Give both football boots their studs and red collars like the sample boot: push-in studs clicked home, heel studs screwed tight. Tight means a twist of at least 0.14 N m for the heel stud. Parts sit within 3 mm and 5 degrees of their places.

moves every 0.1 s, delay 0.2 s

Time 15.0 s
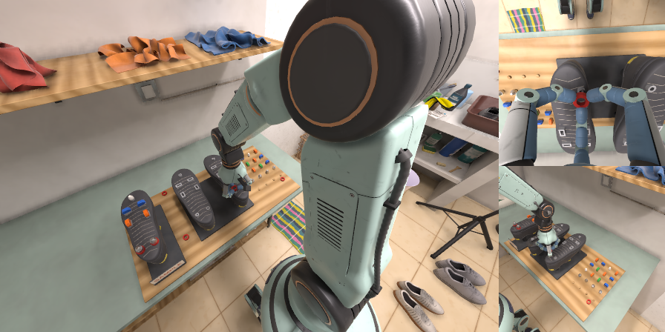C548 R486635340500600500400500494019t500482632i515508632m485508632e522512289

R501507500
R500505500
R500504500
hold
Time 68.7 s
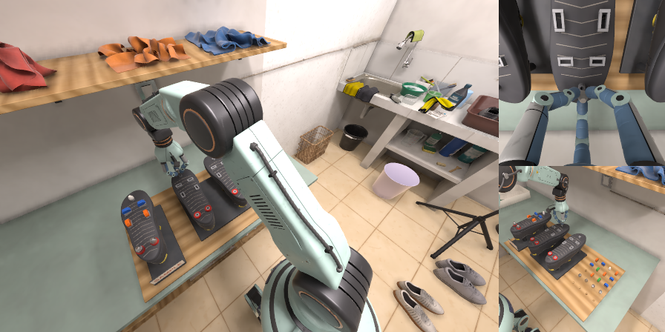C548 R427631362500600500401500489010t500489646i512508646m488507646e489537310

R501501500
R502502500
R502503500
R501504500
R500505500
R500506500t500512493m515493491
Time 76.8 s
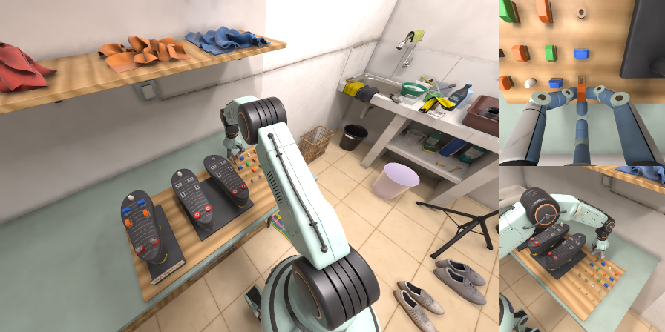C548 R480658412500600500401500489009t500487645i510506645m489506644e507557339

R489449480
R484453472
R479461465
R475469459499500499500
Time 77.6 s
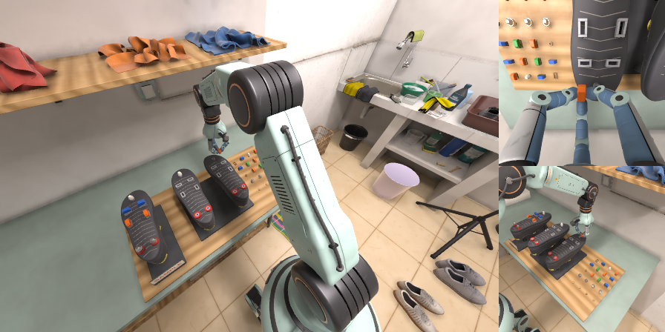C548 R463626384502600499401501489009t500487645i510506645m489506644e505532316

R470500449498500499500
R470502450i478485484m520489486
R470503450
R472504452
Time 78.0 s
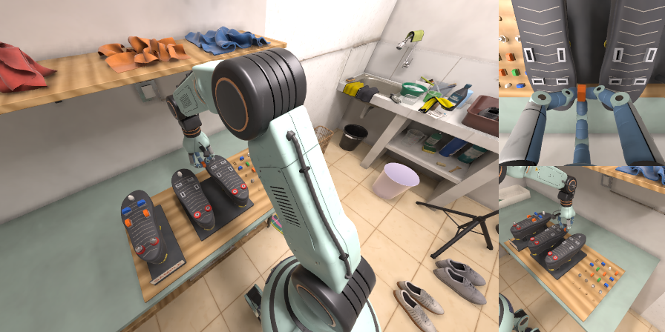C548 R449626362503600498401502489009t500487645i510506645m489506644e501526306

R474506455
R480509465
R485510475499500500500
R491509486
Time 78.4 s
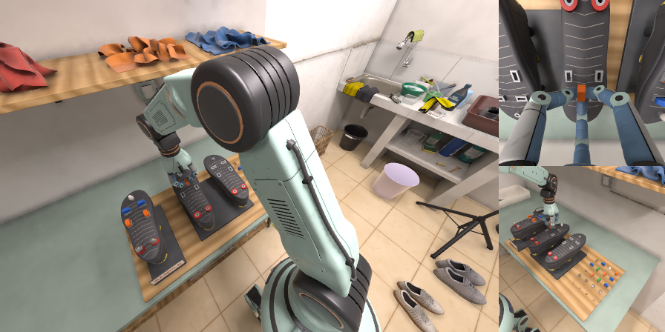C548 R438629343503600498401502489009t500487645i510506645m489506644e498525299

R496507494
hold
R500502500
hold
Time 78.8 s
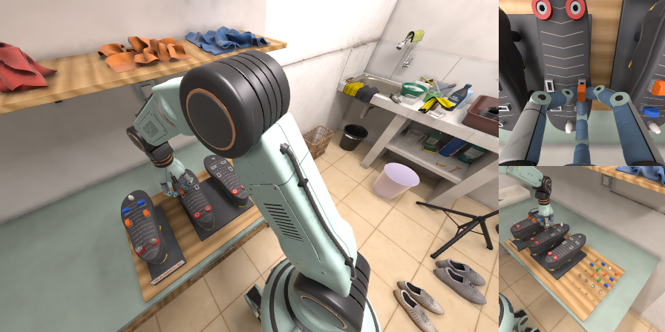C548 R435632339503600497401503489009t500487645i510506645m489506644e496526298

hold
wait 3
R501501500
R501502500500499500500
R500503500
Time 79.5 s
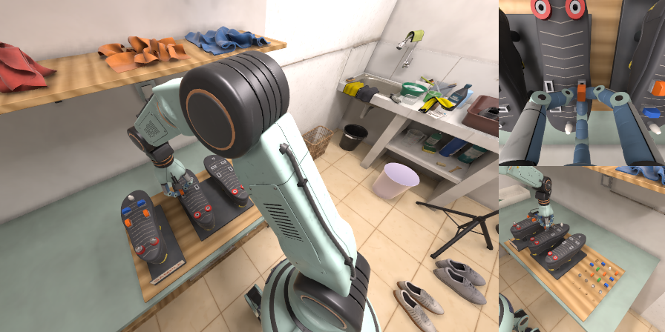C548 R435632339503600497401502489009t500487645i510506645m489506644e496526298

R500505500
R500506500
R500505500
R500503500
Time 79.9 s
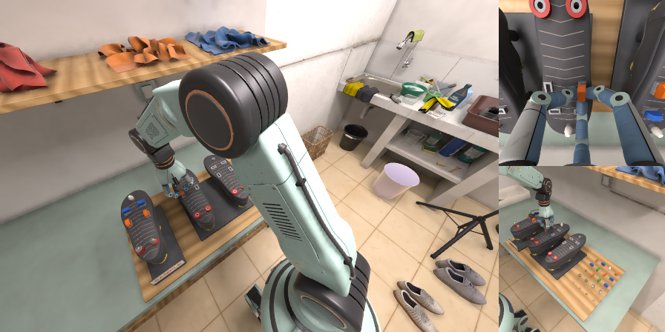C548 R436634339503600497401503488009t500487645i510506645m489506644e495526299

Ri478484483m520489487
hold
hold
Rt500509495i488492492m510494494
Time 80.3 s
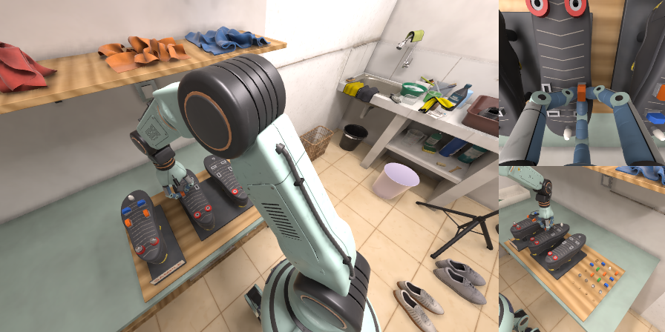C548 R435635339503600497401502488009t500487645i511506645m489506644e495527299

R501499501t500501500i499500500m500499500
Rt500498500i502501500m498501500
Rt500496500i503501500m497502500
R500500500t500492500i507503500m494504500
R500499500t500492501i508504500m493504501
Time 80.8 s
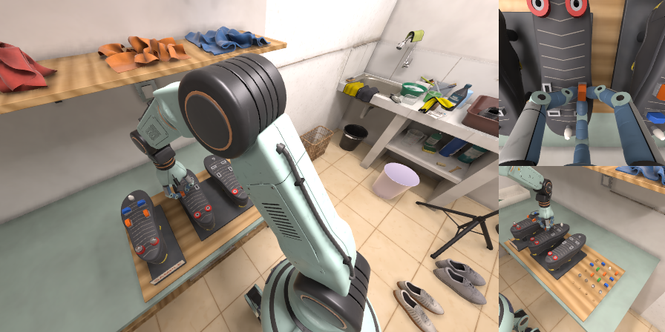C548 R436635339503600497401502488014t500485645i513508646m487508645e495527299

Ri507504501
R500498500i503502501m496502501
R500494499m498501501
R502491497500500501500
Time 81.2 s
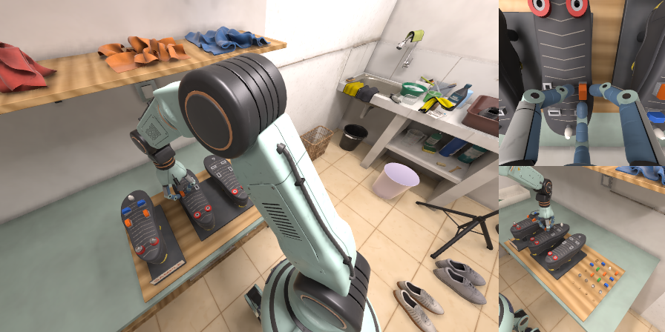C548 R436634339503600497401502488030t500477646i520512646m481511646e495526299

R506490492501500502500t500499500
R510490488502500502500
R510494488502500501500
R508499490
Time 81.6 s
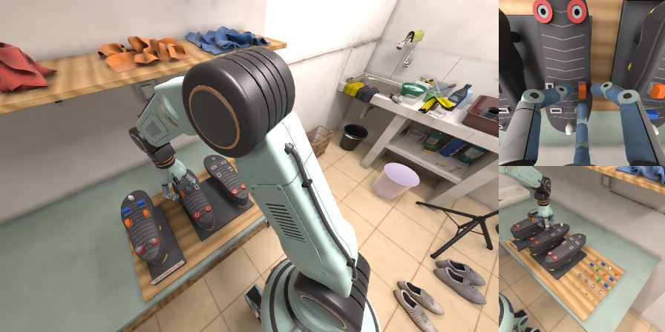C548 R437630337501600498401501488032t500476646i521512647m480512646e500522295

R504505495
R501509498500500500500
R500510500
R501512499
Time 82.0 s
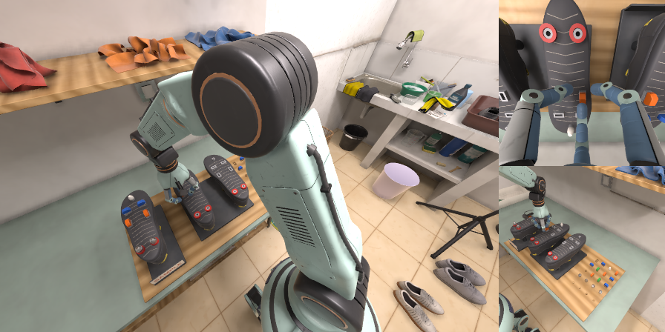C548 R440631334500600500401500488031t500476646i521512647m480512646e501521293

R501511499m497501503
R501509498
R501502498m496502505
R502497498
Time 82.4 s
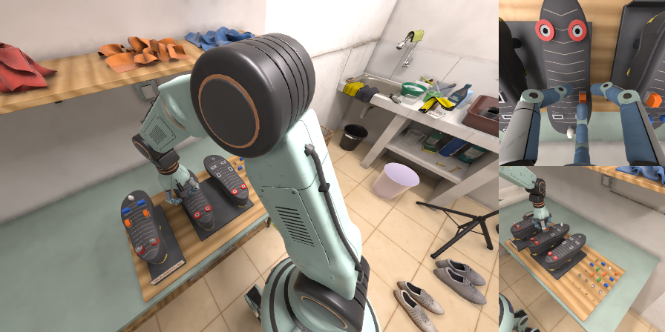C548 R439632334499600501401499488030t500476646i521512647m482511643e501521294

R501497499m496502504
hold
hold
hold
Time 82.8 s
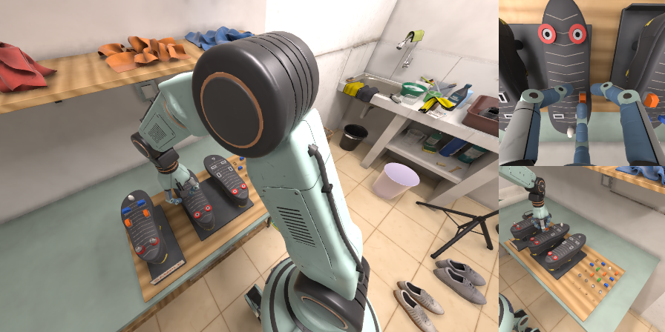C548 R440630333500600500401500488033t500476646i521512647m478513648e501521293

R500498500t500495500i504502500m493504500
R501495501m492504500
R505495507i504502500m496502499
R510498515m500500499
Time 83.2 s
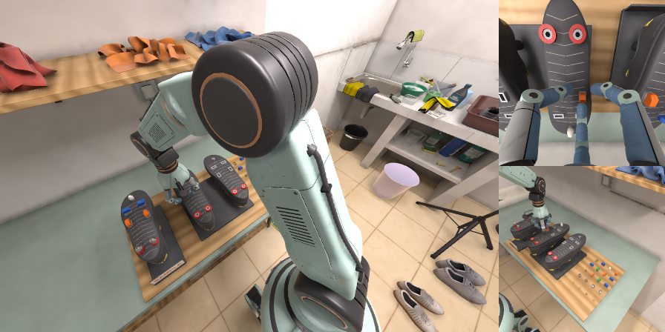C548 R440630333500600500401500488038t500474646i522513647m475514648e502520293

R516499525m502499499
R521499533m502499499
R527500541
R531500547
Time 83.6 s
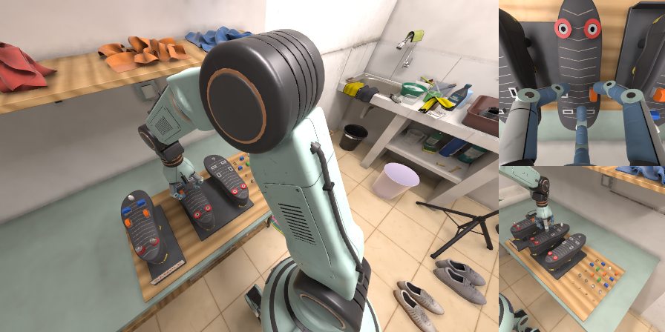C548 R446628342500600500401500488043t500471646i525514647m474515647e504520296

R533500549
R533500550
R533501550
R533502549
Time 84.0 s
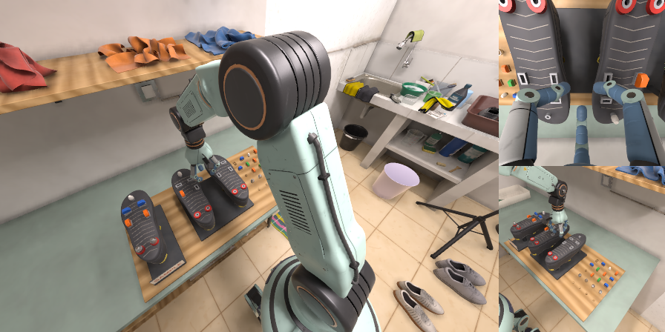C548 R460628362500600499401500488042t500471646i525514647m475515647e508523305

R534503549
R533504550501501500500
R533506550
R533508550
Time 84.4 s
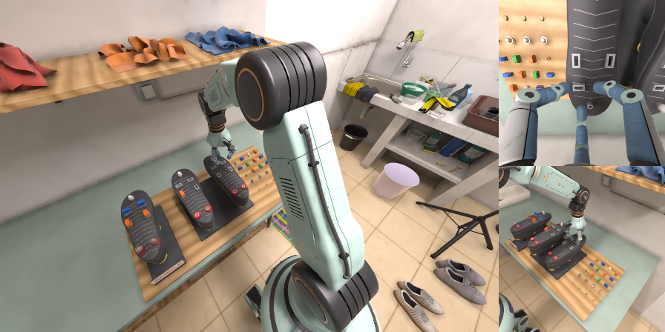C548 R475629384500600499401500488042t500471646i525514647m475515647e511529317

R532511549
R532514548
R532517548
R530521546
